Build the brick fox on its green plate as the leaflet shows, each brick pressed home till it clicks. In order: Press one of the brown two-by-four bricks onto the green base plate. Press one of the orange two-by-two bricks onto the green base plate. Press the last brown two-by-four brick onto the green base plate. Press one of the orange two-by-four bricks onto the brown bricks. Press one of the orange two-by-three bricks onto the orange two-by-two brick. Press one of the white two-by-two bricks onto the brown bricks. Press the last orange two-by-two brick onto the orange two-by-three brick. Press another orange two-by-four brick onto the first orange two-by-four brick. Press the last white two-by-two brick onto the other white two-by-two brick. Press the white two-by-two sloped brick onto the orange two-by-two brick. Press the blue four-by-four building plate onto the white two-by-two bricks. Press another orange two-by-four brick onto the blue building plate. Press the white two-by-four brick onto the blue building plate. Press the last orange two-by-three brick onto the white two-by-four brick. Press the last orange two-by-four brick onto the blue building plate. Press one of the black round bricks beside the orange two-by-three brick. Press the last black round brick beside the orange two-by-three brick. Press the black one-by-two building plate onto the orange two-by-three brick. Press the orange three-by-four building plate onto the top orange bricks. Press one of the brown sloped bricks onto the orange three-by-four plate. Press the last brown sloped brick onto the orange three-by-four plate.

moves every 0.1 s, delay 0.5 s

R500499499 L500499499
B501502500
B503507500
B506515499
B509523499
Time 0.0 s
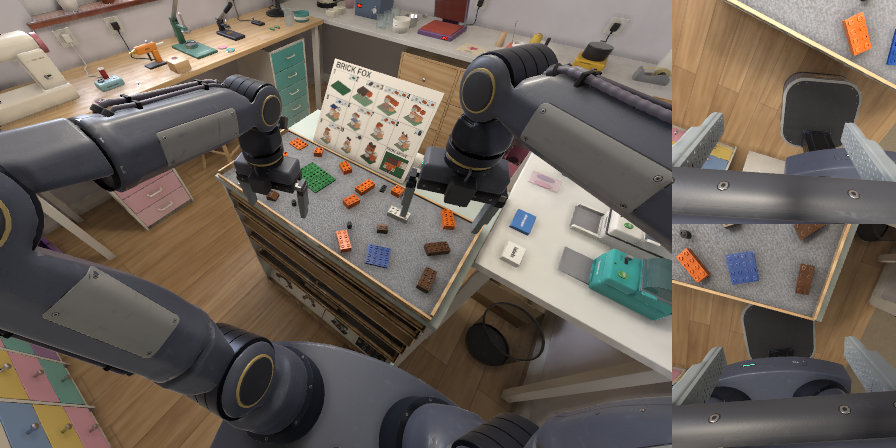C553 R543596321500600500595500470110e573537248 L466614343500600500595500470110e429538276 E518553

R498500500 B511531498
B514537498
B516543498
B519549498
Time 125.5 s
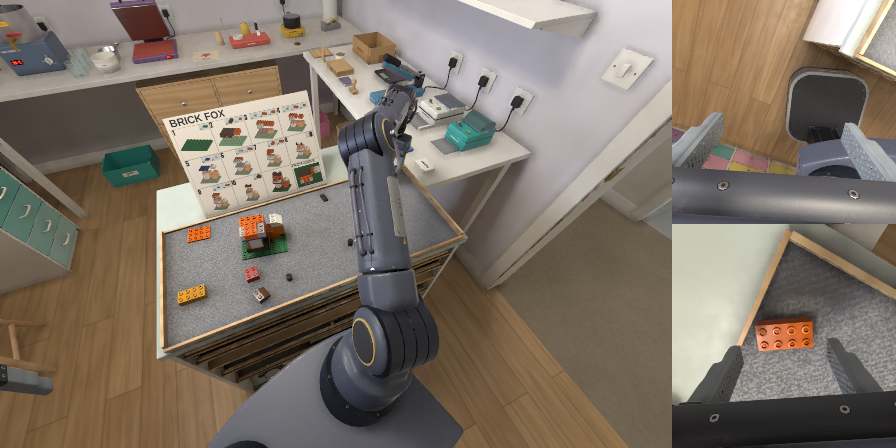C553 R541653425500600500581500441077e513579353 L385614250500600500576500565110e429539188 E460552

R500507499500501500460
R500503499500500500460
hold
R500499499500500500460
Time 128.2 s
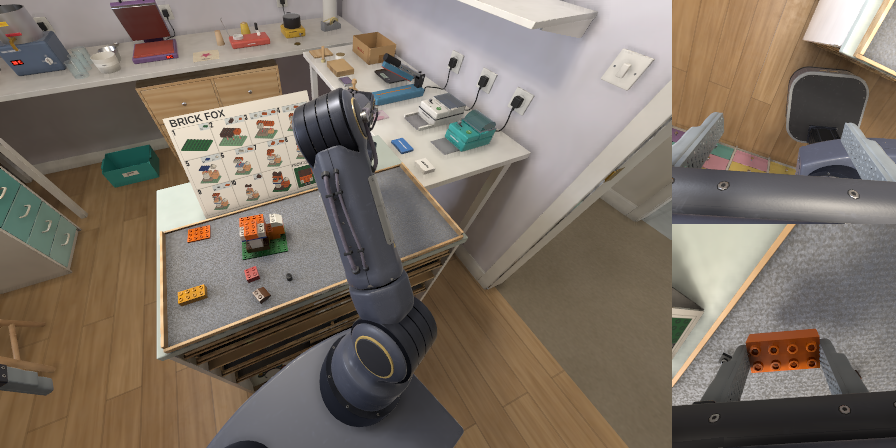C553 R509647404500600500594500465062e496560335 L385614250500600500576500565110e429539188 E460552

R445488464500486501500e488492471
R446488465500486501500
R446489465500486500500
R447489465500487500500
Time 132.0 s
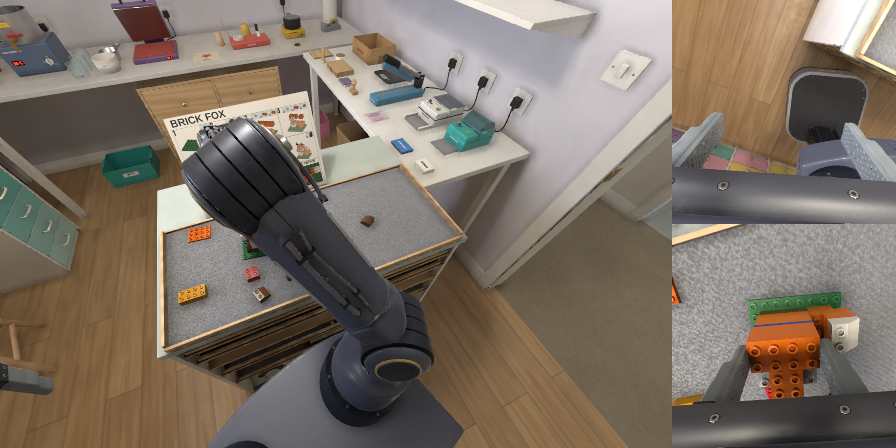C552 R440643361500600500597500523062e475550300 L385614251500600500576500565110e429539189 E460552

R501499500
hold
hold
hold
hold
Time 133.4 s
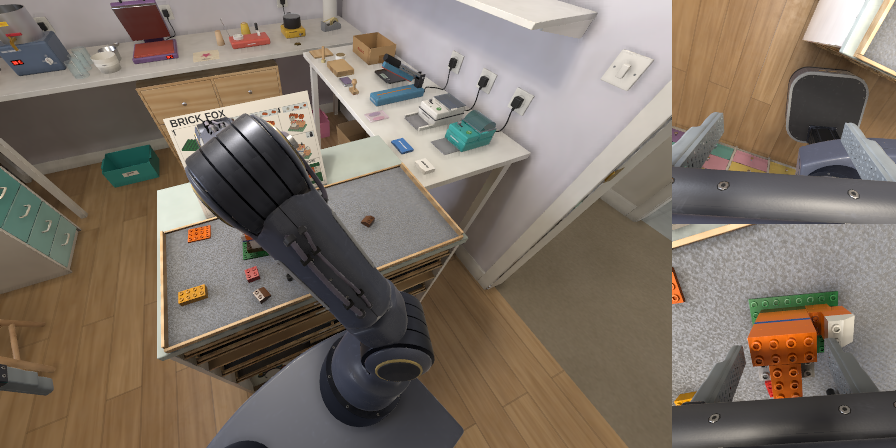C553 R441638360500600500597500523073e478548298 L385614251500600500576500565110e430539188 E460552

R537532455
R533537460
R523534473
R513528486
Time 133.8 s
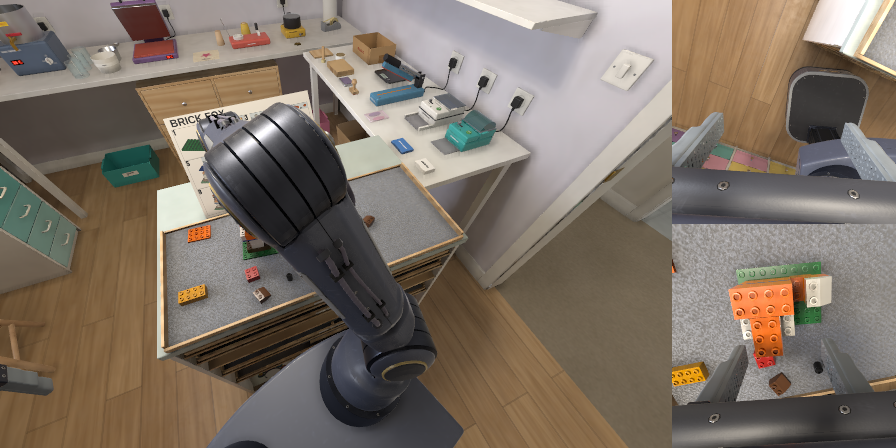C553 R450632349500600500597500523061e488541289 L385614251500600500576500565110e430539188 E460552

R505517494
R502506498
hold
R501499500
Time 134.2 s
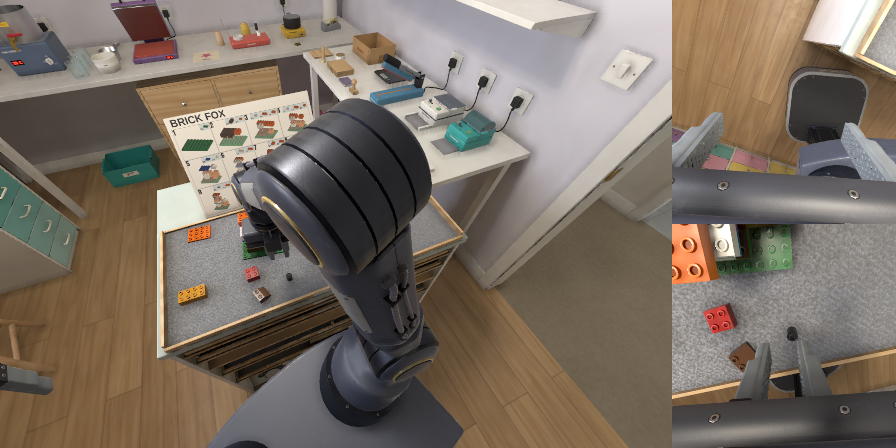C553 R465645331499600501597500523024e500536281 L385614251500600500576500565110e429539189 E460552

hold
hold
R500499500
hold
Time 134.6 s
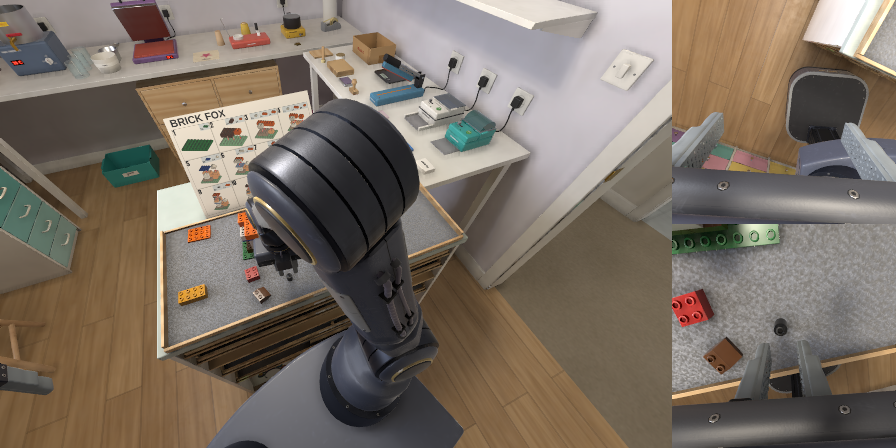C553 R468653327500600501597500523024e498537282 L385614251500600500576500565110e429539188 E460552

R500500500
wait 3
R500508500
R498517501499500500500
R499520501
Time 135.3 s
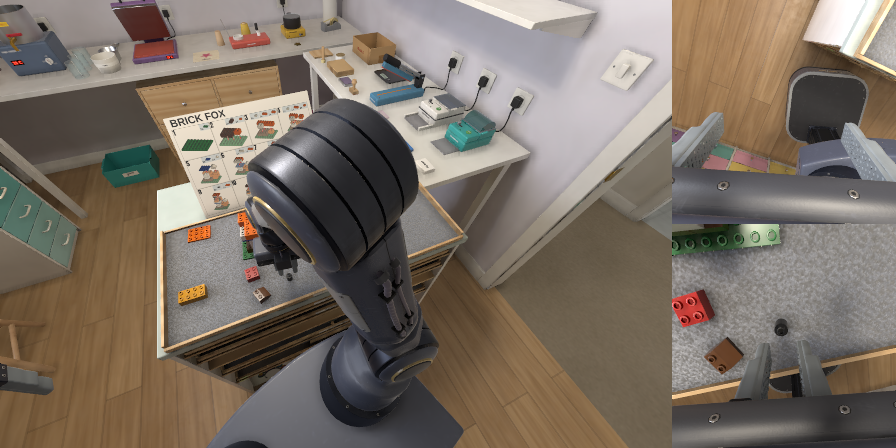C553 R468653327500600500597500523024e497537282 L385614251500600500576500565110e429539188 E460552

R500518501500500500497
R501511499
R501505499
R501501499500500500497
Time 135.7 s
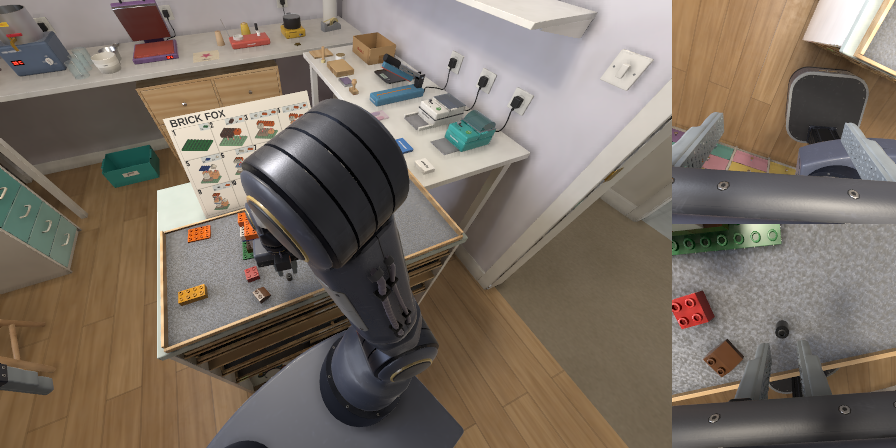C553 R467655327500600500597500523024e496537283 L385614251500600500576500565110e429539188 E460552

hold
R501500500500500500497
R501500500
R501499500500500501497
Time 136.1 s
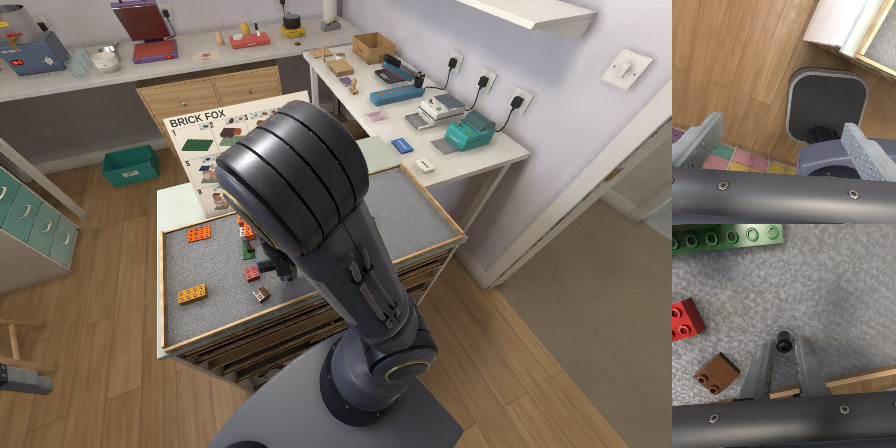C553 R467662327500600500597500523021e490540287 L385614251500600500576500565110e429539188 E460552

R501499499
R501500499500500500497
R501500499
R501500500500500500497
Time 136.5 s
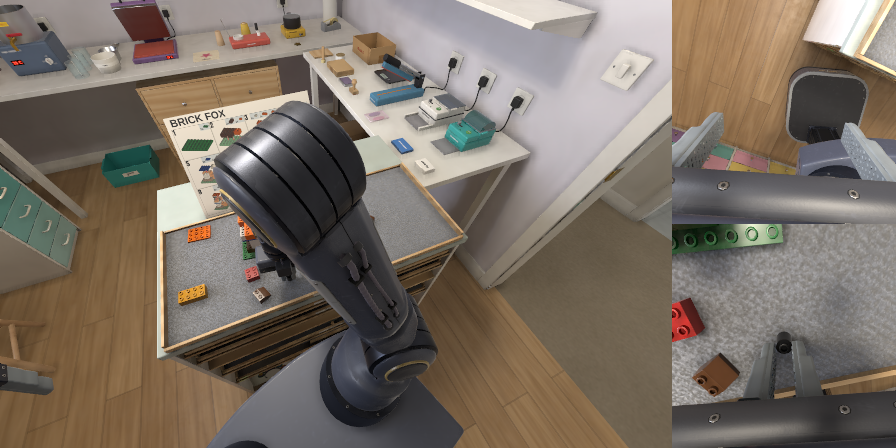C553 R467662327500600500597500523015e490540287 L385614251500600500576500565110e429539188 E460552

hold
hold
hold
hold
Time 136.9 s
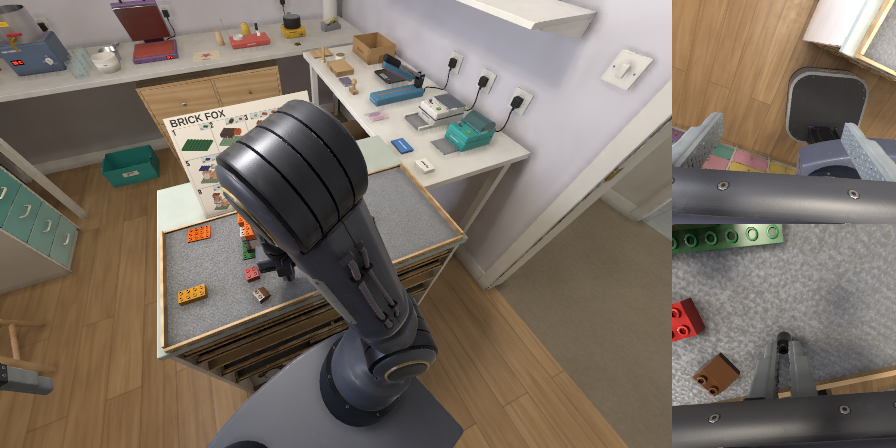C553 R467662327500600500597500523009e490540288 L385614251500600500576500565110e429539188 E460552

R501493500
R501485501500499500500
R497474505501495500500
R493466512501490500500e517494492
R486461522500482500500e514496501
R482461530500476500500
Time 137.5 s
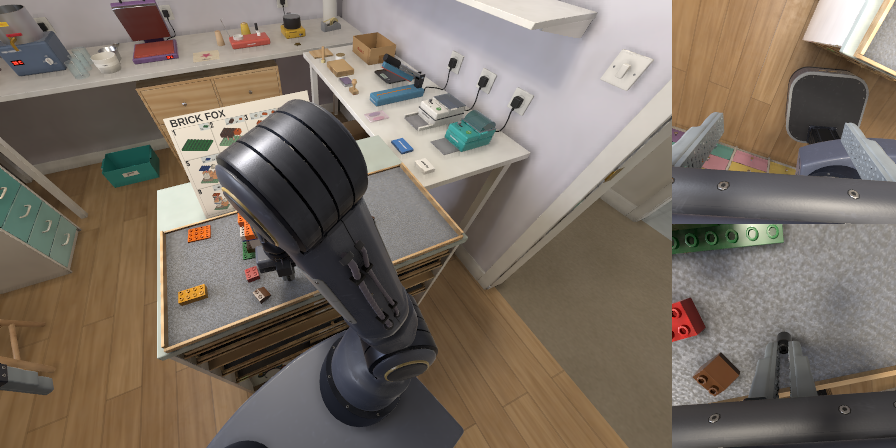C553 R467662327500600500597500523008e490540288 L385614251500600500576500565110e429539188 E460552

R479462535500473500500
R478465537500471500500
R478470537500471500500
R479476534500473500500
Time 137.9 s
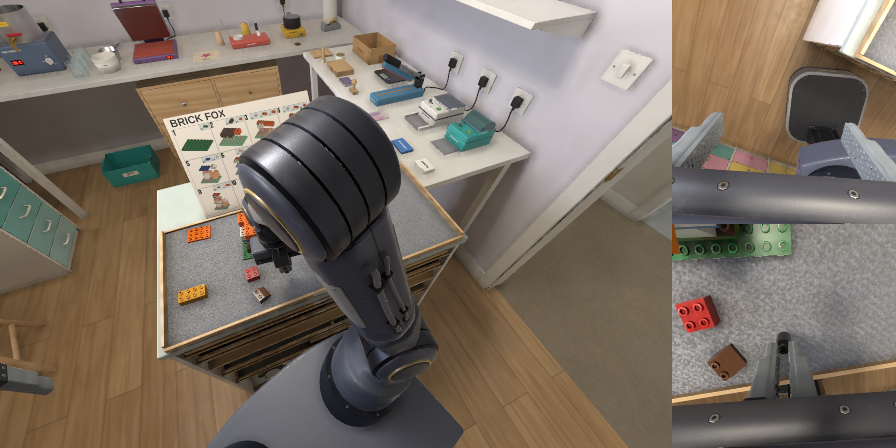C553 R465652330500600500595500530008e496538284 L385614251500600500576500565110e429539188 E460552

R484488526500479500500
R491499515500487500500
R496502507501493500500
hold
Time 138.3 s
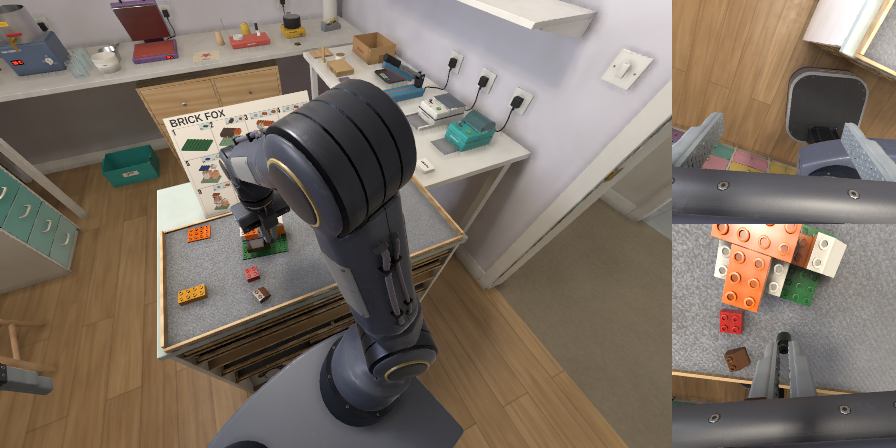C553 R457636344500600500578500563008e498538291 L385614251500600500576500565110e429539188 E460552

hold
hold
hold
hold
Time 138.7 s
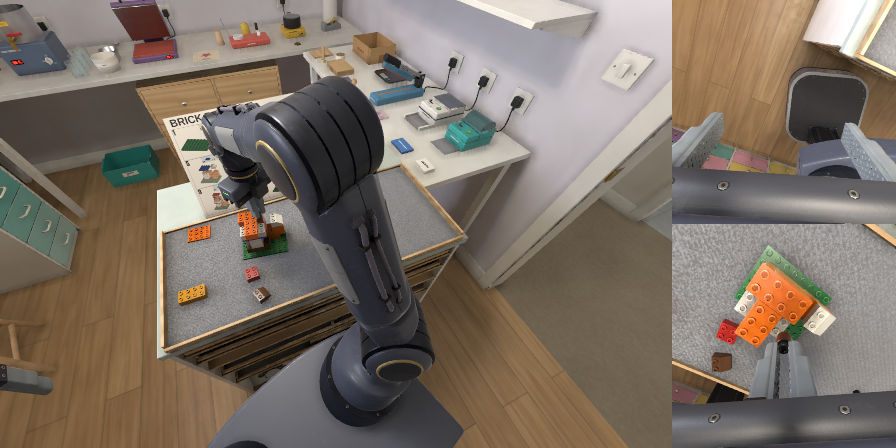C553 R450631355501600499554500584008e494541299 L385614251500600500576500565110e429539188 E460552

hold
R502500499
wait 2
R501499499
hold
R501504499
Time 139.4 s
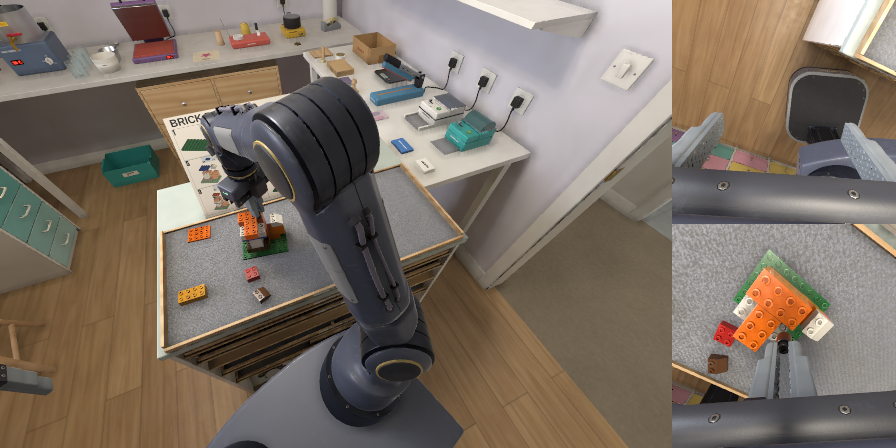C553 R449631356500600500553500585008e494541299 L385614251500600500576500565110e429539188 E460552

R501514499
R501519499e490504502
R500517500e490504502
R499510500500500501500e493503503
R499505501
R499501500
